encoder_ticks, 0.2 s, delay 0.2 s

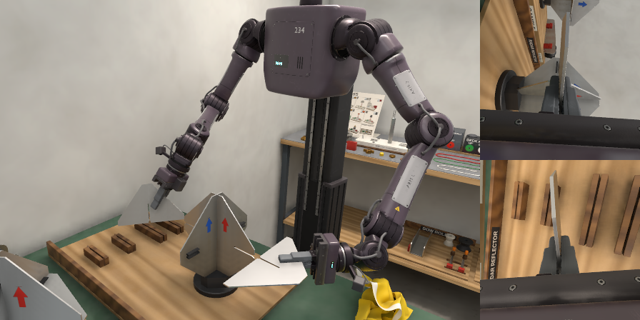R joints 21 21 -48 85 0 -73 -63, 557 -133 144, 46 -22 -86, -85 -38 -36, 3. L joints -8 43 -29 65 9 53 -51, 479 318 150, 83 -56 0, 1 0 100, 3. Torso joints 939. Base. Camera 1026 764 634, -63 -70 -33, -75 66 2
2284,2287,1498,3010,2047,1213,1336,3,1954,2534,1723,2784,2153,2650,1467,3,939,0,0,2048

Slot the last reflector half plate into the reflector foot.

2186,2334,1595,3095,1974,1420,1327,0,1955,2533,1723,2783,2153,2651,1467,0,940,0,0,2048
